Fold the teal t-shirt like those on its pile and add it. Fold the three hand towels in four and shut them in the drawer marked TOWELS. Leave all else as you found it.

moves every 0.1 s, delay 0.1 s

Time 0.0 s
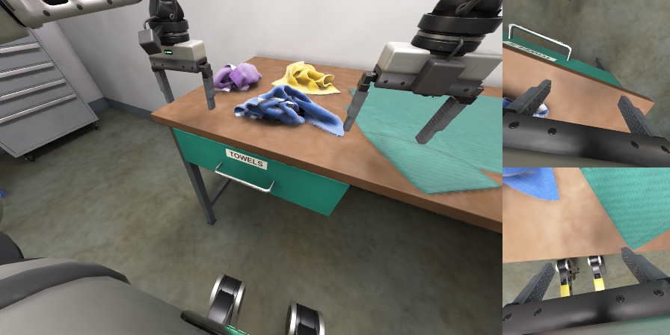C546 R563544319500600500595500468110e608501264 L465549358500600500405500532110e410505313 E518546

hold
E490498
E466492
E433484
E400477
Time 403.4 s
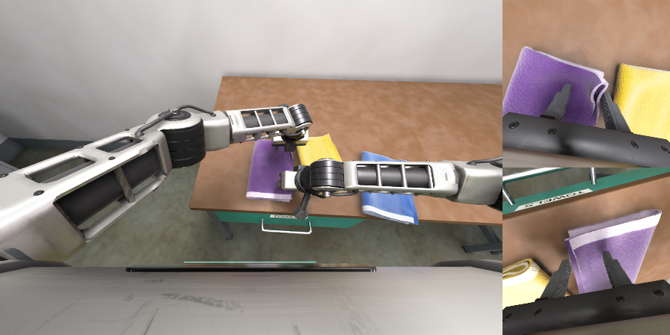C558 R533627316484593534402482501053e610559282 L535627356505594533600495499049e472556305 E500558

R502473500500498495500 L499473501501502497500
R503471500500496494500 L495472500500503498500
R510474501501494494500e505482505 L487474498500505500500
R515479502501491495497 L476479496500506502500
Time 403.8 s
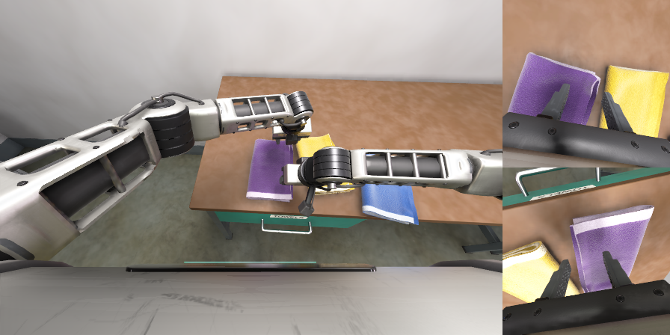C558 R535617316490594534401490498053e610555284 L536616356510593534599490497054e465552309 E500558

R521483503501491495500 L465482495500507503500
R524484504501491496500 L458484494501507503500
R525486504501491496500 L453486493501507503500
R525487504501490496500 L450487492500507503500
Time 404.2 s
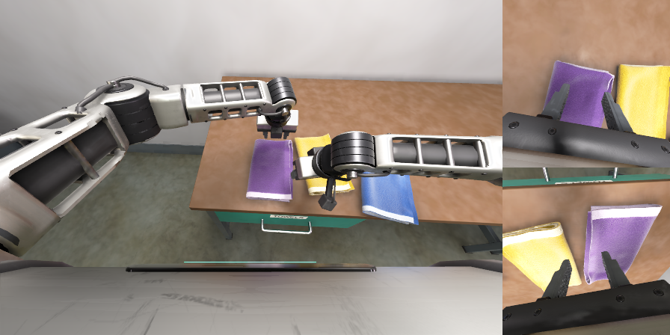C558 R543608317492594534401497485050e617547281 L522608354510593534599494487054e449548312 E500558

R523489504500491495500 L451487492500507502500
R519489504500491495497 L454487492500507502500
R513490504501490494500 L458486492500507503500
R509490504502488494500 L462486491499507503500
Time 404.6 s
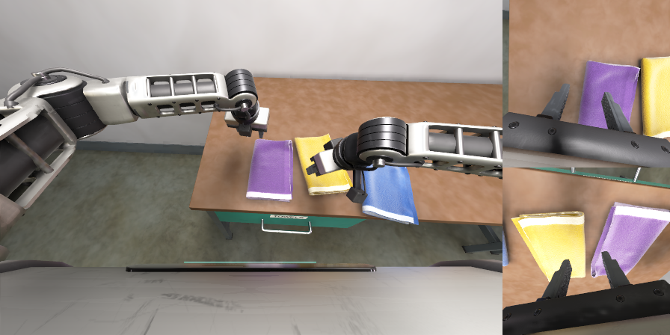C558 R552603318494594534404504472049e623540274 L502602351511593534597497477054e427544311 E500558

R507490505503487493500 L464485491499507503500
R507490506503487493500 L465486491499508503500
R506491506503487493500 L466486491499508504500e469484486
R506491506503488493497 L466486491499507504500
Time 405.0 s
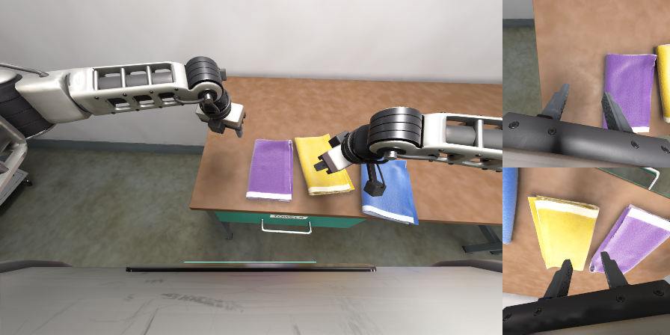C558 R556599320496593536412514455047e624538273 L486596347511594532594501466054e412539306 E500558

R506491505503487493500 L466486490499507503500
R505491506503487493500 L466486489499508503500
R504491506503487493500 L466486488499508503500
R505492507503487493500 L467487488499507503500
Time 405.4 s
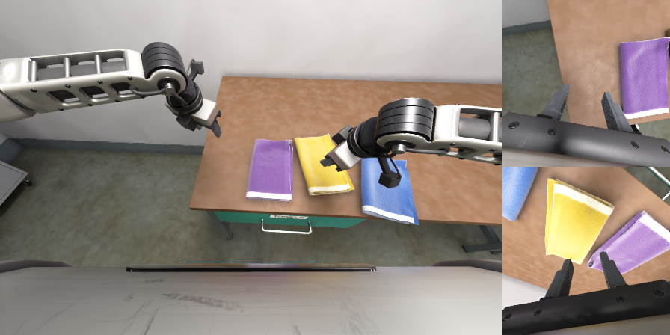C558 R558595323498592540424525440044e625536272 L471590343510595530589505456054e400534298 E500558

R504493507503487493500e501492500 L468487488499507503500
R504493507503488493496 L468486488499508503500
R503493507503487493500 L468487488499508503500
R503494507503487493500 L468487487499507503500
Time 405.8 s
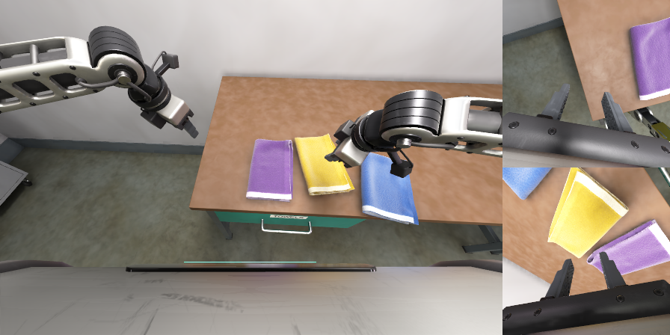C558 R560592326500590543440535428040e625533272 L457584338509595528584508446054e389530288 E500558

R502495508503487493500 L469487487499507503500
R502496508503488493500 L470488487499507503500
R501497507503489493500 L473489487499507503500
R500497506502490494497 L477490488500506503500
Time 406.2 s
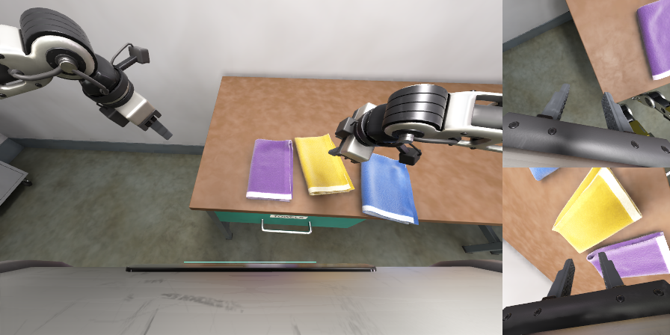C558 R561590329501588547459543420040e625532272 L444578333508596526577511437054e381528276 E500558

R500498505502492496497 L482493491500505502500
R500499504501494497500 L487495494499503501500
L493497497
hold
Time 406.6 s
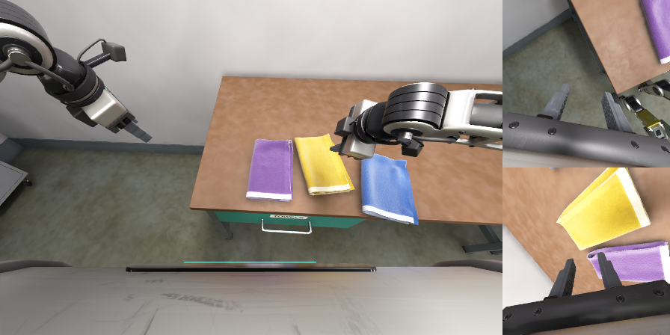C558 R561589331501587550472548417037e625532272 L436575329507596525571513431054e377527268 E500558

hold
hold
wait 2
B497500500
B488500499
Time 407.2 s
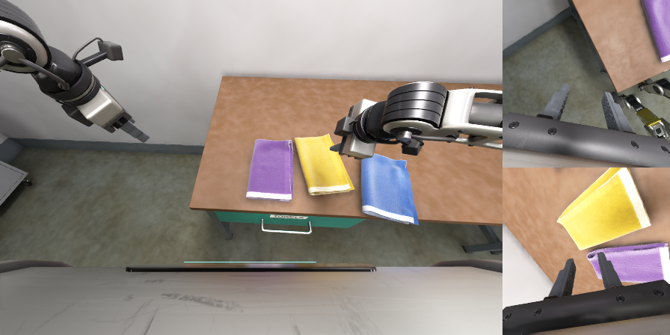C558 R561589331501587550473548416037e625532272 L435575328507597525571513431054e377527267 E500558

L500500499 B475500497
R500498498501499500500 B461500496
B450500495
B442500494
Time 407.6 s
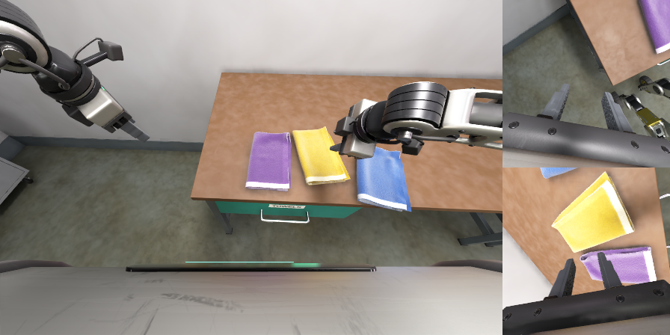C558 R561589331501587550474548416037e625532275 L435575328507597525571512431054e377527269 E500558

R500500499 B438501493
B436501492
B437501493
B441500494
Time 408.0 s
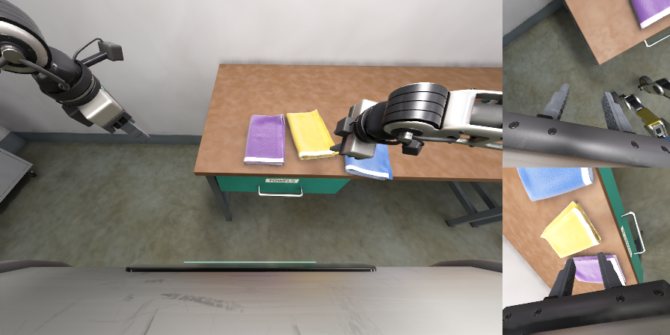C558 R561589331501587550474548417037e625532276 L435575328507597525572513431054e377527270 E500558

B448500494
B458500495
B470500497
B484500498
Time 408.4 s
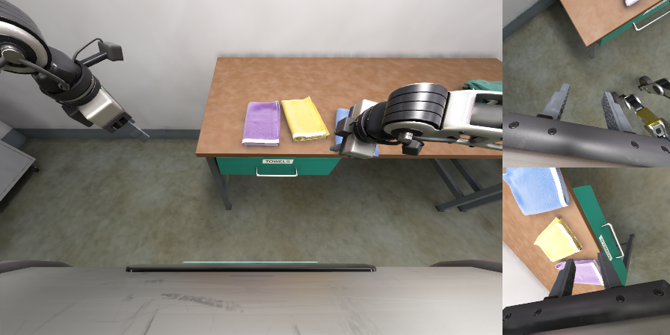C558 R561588331501586550474549417037e625532274 L435575328507596525572513431054e377527269 E500558

hold
hold
hold
hold
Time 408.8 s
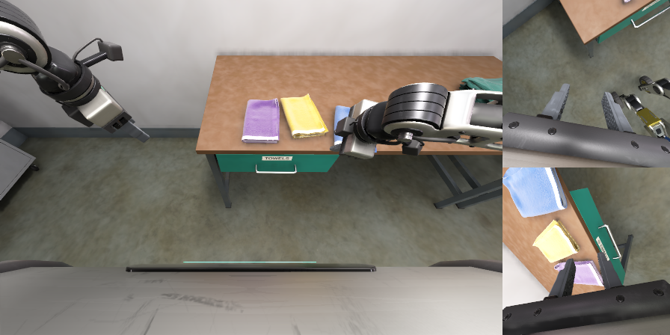C558 R561589331501587550474548417037e625532271 L435575328507597525572513431054e377527267 E500558

hold
hold
hold
R500501500 L500501500
R500505500e500505500 L500505500e500505500
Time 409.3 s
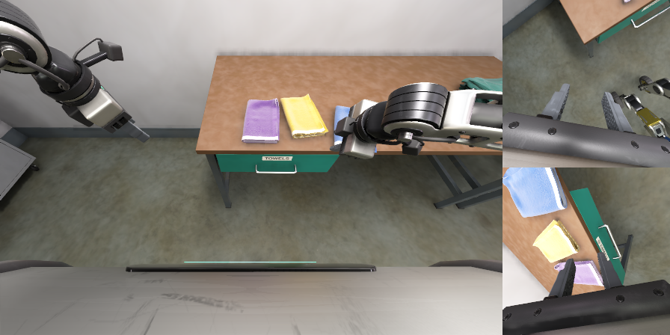C558 R561589331501587550474548417037e625532272 L435575328507597525572513431054e377527267 E500558

R500512500e500512500 L500512500e500512500
R500518500e500518500 L500518500e500518500
R500523500e500521500 L500523500e500521500
R500526500e500523500 L500526500e500522500
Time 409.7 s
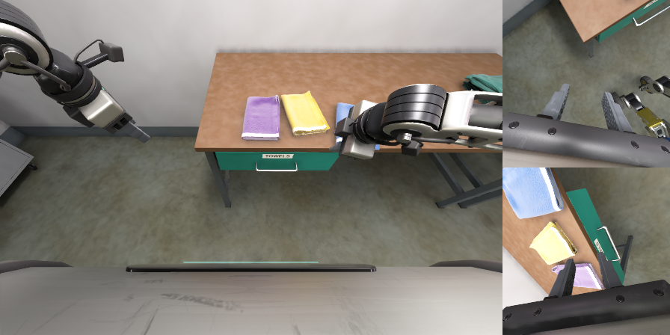C558 R561589331501587550474548417037e625531272 L435575328507597525572513431054e377526267 E500558

R500524500e500522500 L500524500e500521500
R500521500e500521500 L500521500e500520500
R500520500e500520500 L500520500e500520500
R500519500e500520500 L500519500e500520500
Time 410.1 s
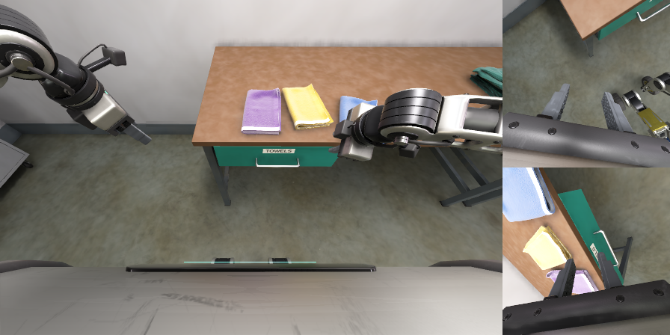C558 R561591331501587550474548417037e625531272 L435577328507597525572513431054e377526267 E500558

R500520500e500520500 L500519500e500521500
R500520500e500521500 L500520500e500521500
R500522500e500522500 L500522500e500522500
R500521500e500522500 L500521500e500522500
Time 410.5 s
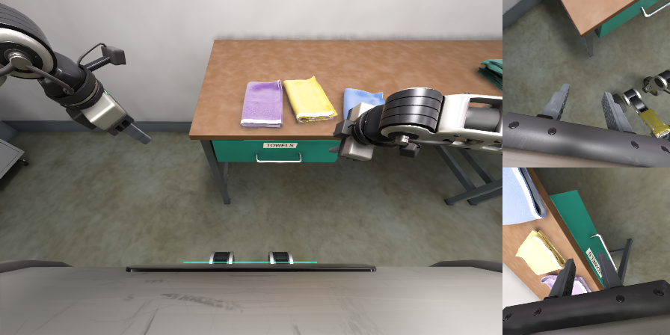C558 R561590331501587550474548417037e625531272 L435576328507597525571513431054e377526267 E500558

R500523500e500522500 L500522500e500523500
R500521500e500521500 L500522500e500521500
R500520500e500520500 L500521500e500520500
R500519500e500520500 L500519500e500520500
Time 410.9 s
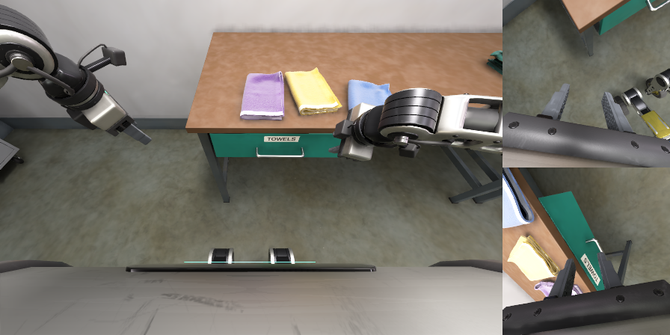C558 R561591331501587550474548417037e625531272 L435577328507597525572513431054e377526267 E500558

R500516500e500519500 L500516500e500519500
R500511500e501515499 L500510500e500515500
hold
hold
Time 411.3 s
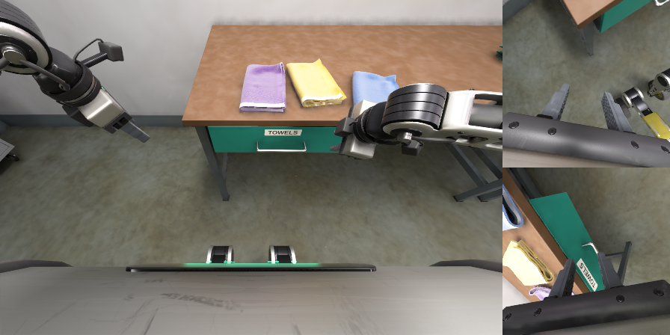C558 R561589331501587550474548417037e625532272 L435575328507597525572513431054e377526267 E500558

hold
hold
L500501500
R498501500
R489504500501499499500
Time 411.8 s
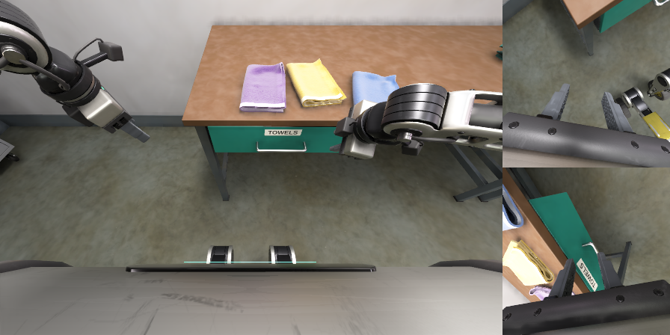C558 R561589331501587550474548417037e625532272 L435575328507597525572513431054e377527267 E500558

R478508501501497498500
R467513503501495497500
R463517505502495497497
R463519507502495497500
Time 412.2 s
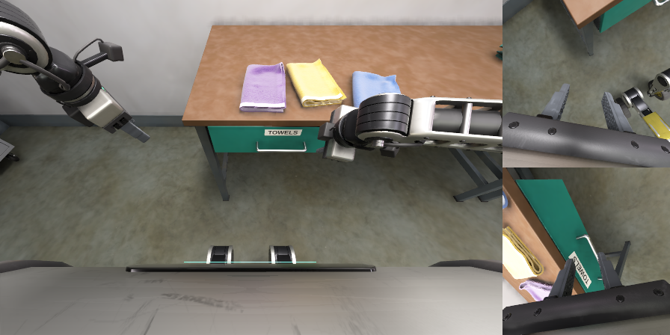C558 R551593332501586551479551416037e620535280 L435575328507597525572513431054e377527267 E500558

R467520508502495497500e470513530
R471521510502494497500e472510525
R475522511503494497500e475512519
R480523512503494497500
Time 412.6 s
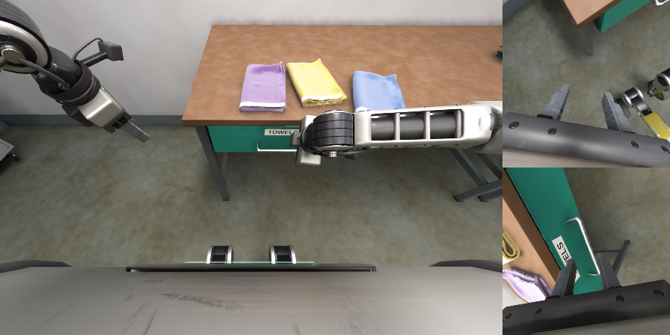C558 R537601336501584554488554417034e608540293 L435575328507597525572513431054e377527267 E500558

R485523512502495497497
R491524513502495497500
R495525514502496497500
R498526517
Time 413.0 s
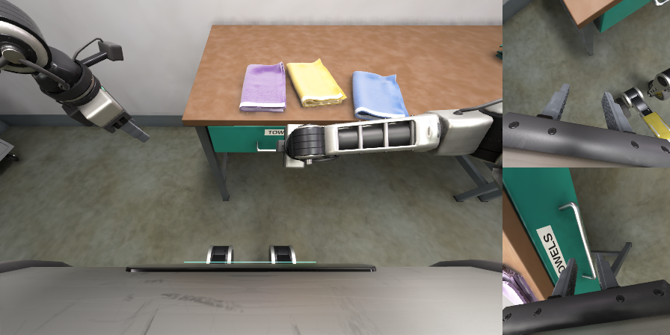C558 R532612342501582557497557418031e600546298 L435575328507597525572513431054e377527267 E500558

R500527519500499500500
R500525518
R500522515
R500517512
